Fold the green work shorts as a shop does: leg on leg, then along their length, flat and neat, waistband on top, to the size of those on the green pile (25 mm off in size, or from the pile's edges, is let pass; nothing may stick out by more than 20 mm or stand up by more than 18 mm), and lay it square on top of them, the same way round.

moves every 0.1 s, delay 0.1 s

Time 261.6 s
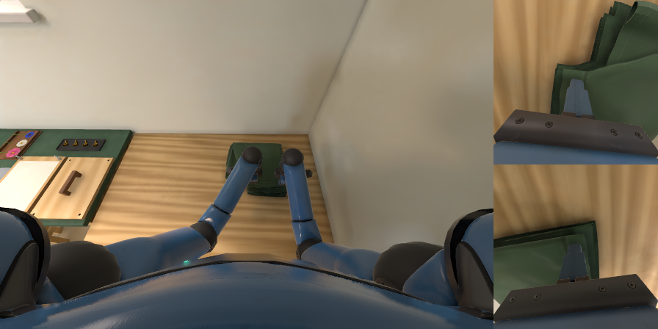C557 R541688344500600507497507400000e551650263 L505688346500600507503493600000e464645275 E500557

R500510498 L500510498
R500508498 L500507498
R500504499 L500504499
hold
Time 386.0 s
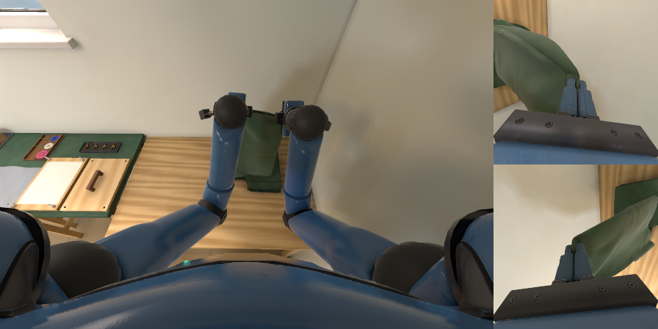C557 R530602367495562578499579438007e542639290 L493601374504562578508422562007e472634293 E500557

R504497497500500502500 L504494497501499503500
R505497497500500502500 L504494496500499503500
R505496497501500502500 L505493496500500502500
R505496497501500502500 L505492496501500502500
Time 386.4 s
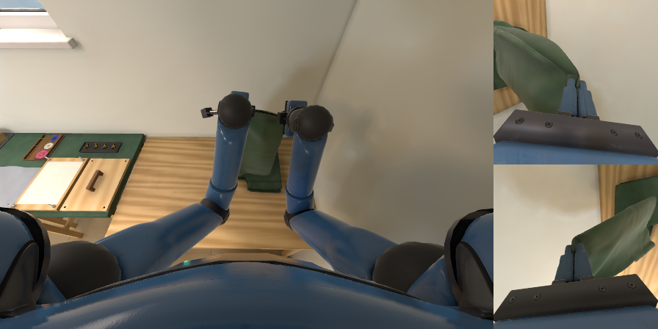C557 R532602366493561579497579439007e543639290 L495599373502562579511422561007e475633294 E500557

R505497497501500503500 L504493496501500503500
R504497497 L504494497501500503500
R504497498500500502500 L504494497501500502500
R503497498500501502500 L503495498501500502500
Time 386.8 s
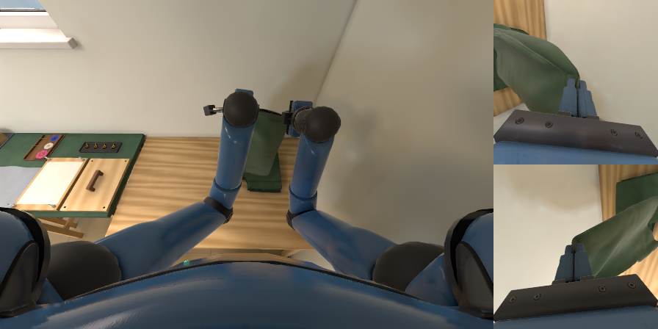C557 R534600365491560579494579439007e545639291 L497596372500561579514422561007e477631294 E500557

L501497499
hold
hold
hold
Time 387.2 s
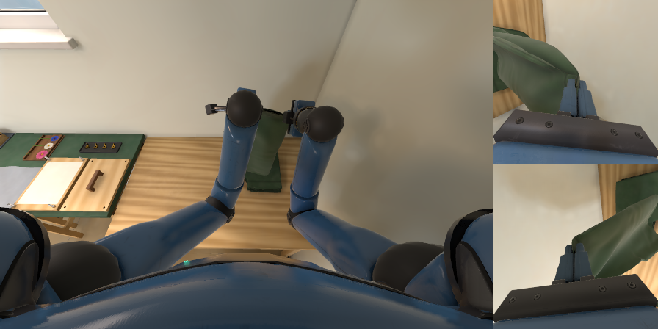C557 R535600365491560579492579439007e545639291 L498596371499561579515422560007e478631294 E500557

L500499499
hold
hold
hold
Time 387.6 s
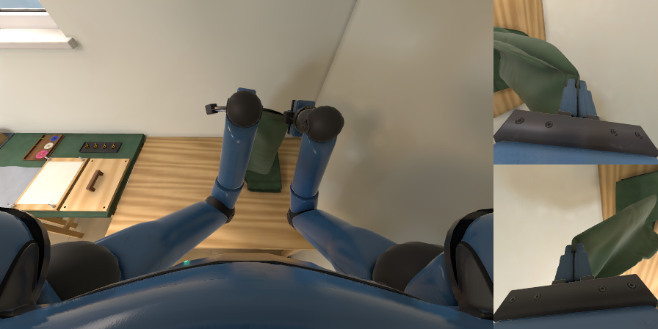C557 R535600365491560579493579439007e545639291 L498596371499561579515422560007e478631294 E500557

hold
hold
hold
hold
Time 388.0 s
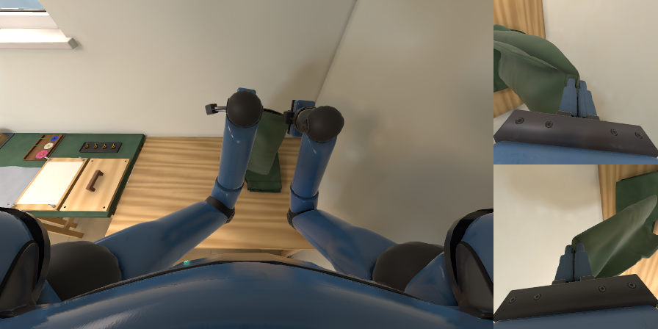C557 R535600365491560579493579439007e545639291 L498596371499561579515422560007e478631294 E500557

hold
hold
hold
hold
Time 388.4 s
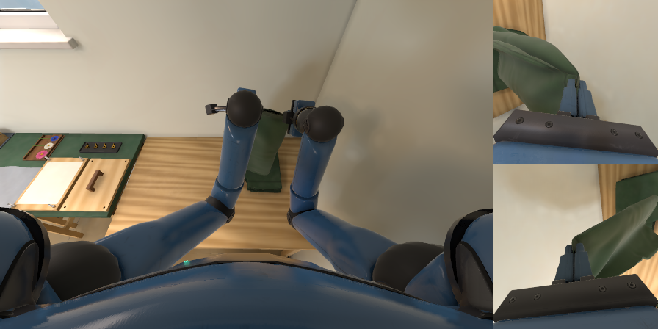C557 R535600365491560579493579439007e545639291 L498596371499561579515422560007e478631294 E500557

hold
hold
hold
hold
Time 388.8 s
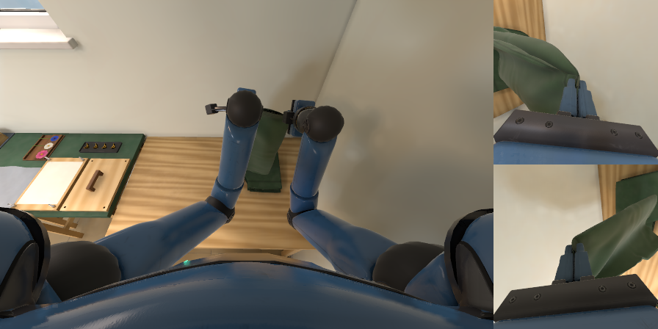C557 R535600365491560579493579439007e545639291 L498596371499561579515422560007e478631294 E500557

hold
hold
hold
hold
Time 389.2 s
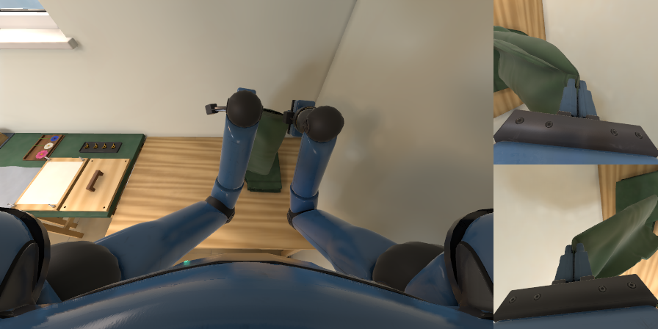C557 R535600365491560579493579439007e545639291 L498596371499561579515422560007e478631294 E500557

hold
hold
hold
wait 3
R501500498501500501500 L500500498
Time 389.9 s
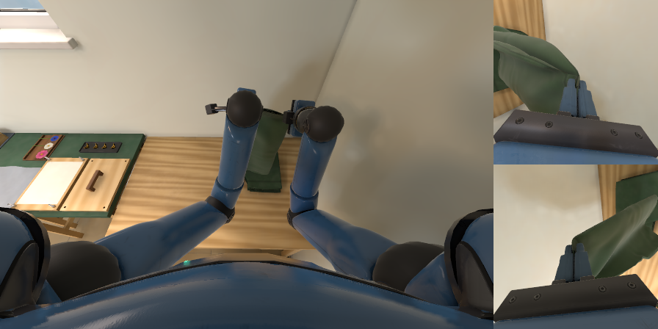C557 R535600365491560579493579439007e545639291 L498596371499561579515422560007e478631294 E500557

R501501497502500500500 L500501495501500500500
R501502496 L501502493502500500500
R501503495502500500500 L501502492502500500500
R501503495 L500503492502500500500
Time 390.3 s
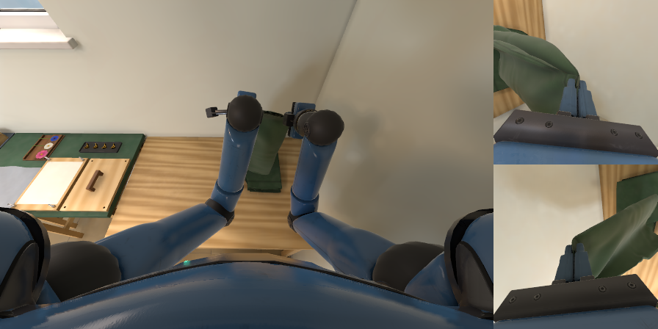C557 R535601364491558581492581441007e546641287 L498597369499559580515420559007e478633291 E500557

R501503495501500500500 L501503492
R501504495502500500500 L501504493502500500500
R501504496 L501505494
R501504497501500500500 L501504495502500499500
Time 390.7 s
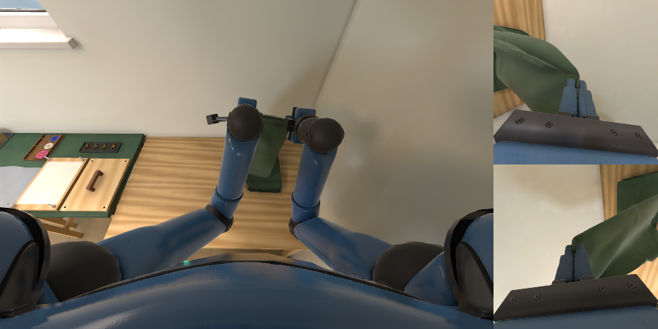C557 R535603362490557582492582443007e546643284 L498599366499558582514419557007e477635288 E500557

R501504498502501499500 L500504496
R500505500 L500505499
R499505501500500500500 L500505501
R500506503 L500506503
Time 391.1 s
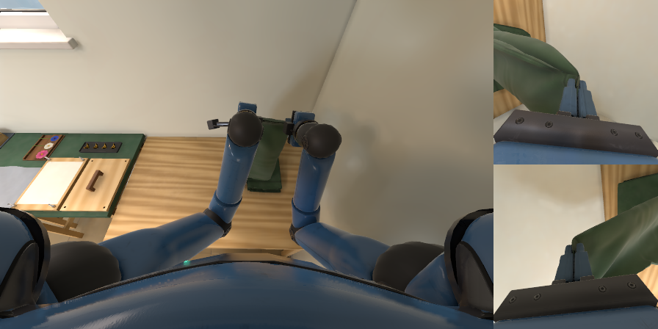C557 R536605362491556583493582444006e547645280 L499601366500557582514418556007e475637285 E500557

R501506505 L500506505
R500506506 L500506506500501500500
R500507506499500500500 L500507507
R500508507 L499507507499500500500
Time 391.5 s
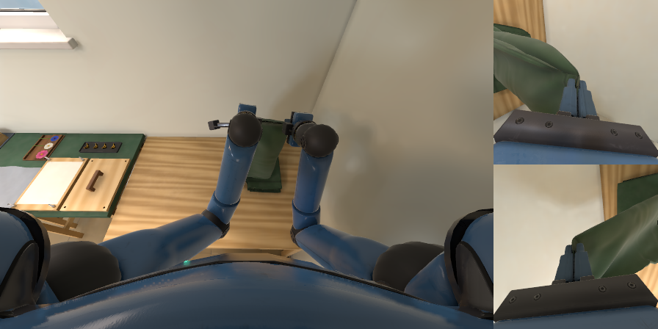C557 R536608365491556582493582443007e547645279 L499605368500557582514419557007e473638285 E500557

R500507508500500499500 L499507507
R500508508 L500508508
R500508508 L500509509
R500509509499500500500 L500510509500500499500
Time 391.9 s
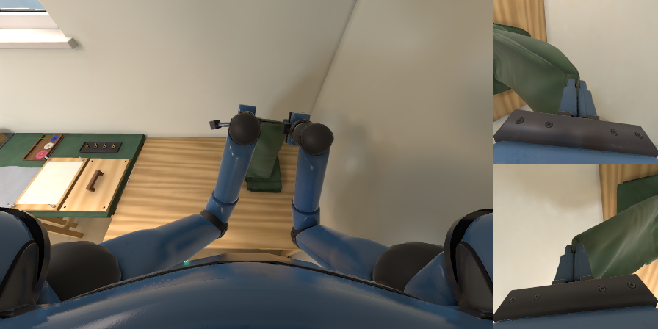C557 R536612368492557582493582443006e548646278 L499608372500558581514419557007e472638285 E500557

R500511509 L500511509499500499500
R500513510499500500500 L500513510499500500500
R500515511499500499500 L499515511499500500500
R501515512499500499500 L500516511499500500500
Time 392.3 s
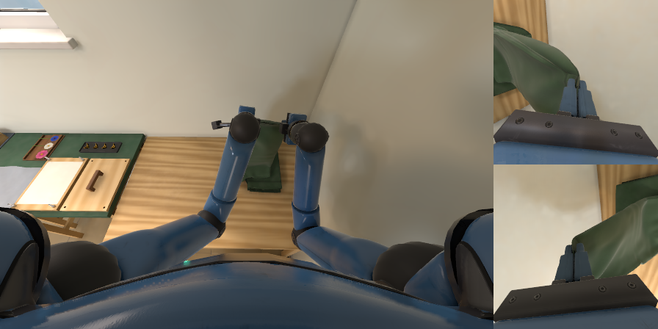C557 R536617373492558581494581441007e548646277 L499614376501559580513420559007e471639285 E500557

R501515512 L500515512
R500513512499500500500 L500514513499500499500
R500511513 L500512513
R500508513499500499500 L500508512499500500500
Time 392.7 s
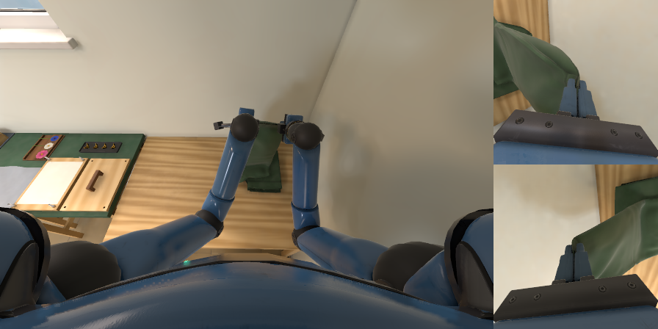C557 R536624379492560580494579440007e549646277 L499621383501561579512421560007e469640285 E500557

R500505512498500499500 L500505512499500500500
R500502513 L500502513499500500500
R500500513 L500501514
R500499514500500500500 L500499514
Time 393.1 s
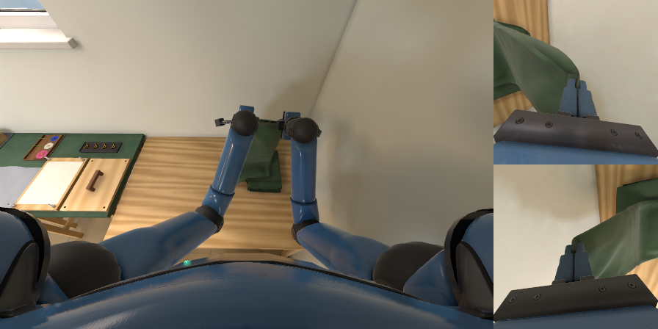C557 R536626384492562578495578438007e549645280 L499623388501562578512422562007e469638288 E500557

R500499514 L500499514500500500500
R500500514499500500500 L500499515499500500500
R500499514 L500499516
R501499514 L499499515
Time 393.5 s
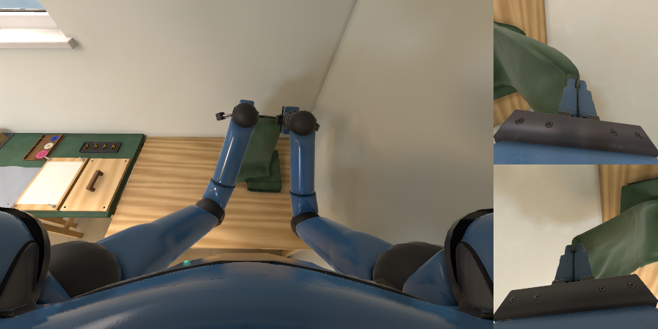C557 R536626392492563578495577437007e548642287 L499623396501563577512423563007e470634294 E500557

R500499514499499500500 L500499514500500500500
R500499512 L500499512499500500500
R500499510 L500499511
R500500508 L500499509
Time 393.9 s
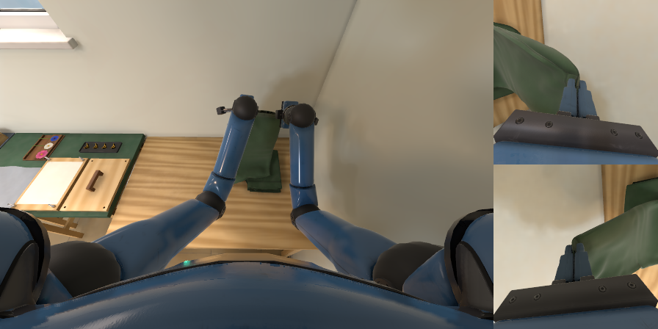C557 R536626398492564577496577436007e548640291 L499623402501564576512424564007e470631298 E500557

R500499506500500500500 L499499506500500500500
R500499503 L499499503
hold
L500499499
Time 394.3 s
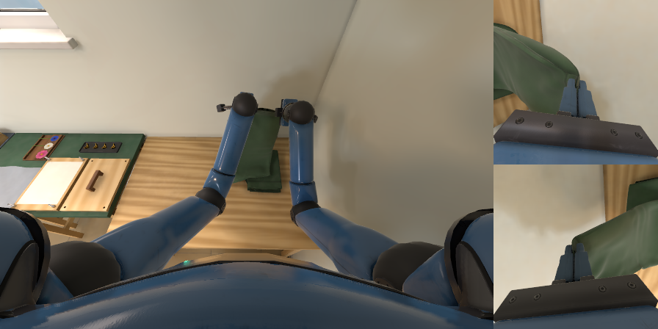C557 R536626400492564577496577436007e548639292 L498623404501565576512424564007e470630299 E500557

hold
hold
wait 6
R501500501499500499500 L501500501499500499500
R502500502498500498500 L502502503
